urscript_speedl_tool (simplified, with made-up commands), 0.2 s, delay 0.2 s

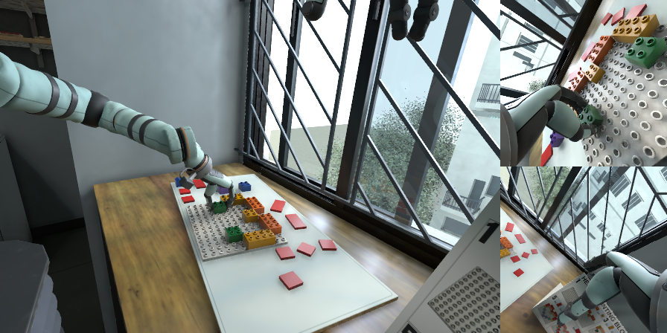R 83 -47 210, 0 100 0, 88 0 48, 81, tips 13 -10 103, 18 89 104, 3 90 105. L -65 324 602, -7 98 17, -92 0 -38, 25, tips 12 -20 104, 21 -58 105, 6 -58 105. Camera 356, 2 33 94, 100 -5 0

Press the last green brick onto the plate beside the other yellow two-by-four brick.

right: speedl(in_tool([0.000, 0.000, 0.000, 0.00, 0.00, 0.00]), a=5)
right: rq_move(0)
right: set_thumb([0.000, 0.000, 0.000])
right: set_index([0.000, 0.000, 0.000])
right: set_middle([0.000, 0.000, 0.000])
left: speedl(in_tool([0.001, -0.001, 0.002, 0.00, 0.00, 0.00]), a=5)
left: rq_move(223)
left: set_thumb([-0.010, 0.003, 0.000])
left: set_index([0.000, 0.000, 0.000])
left: set_middle([0.000, 0.000, 0.000])
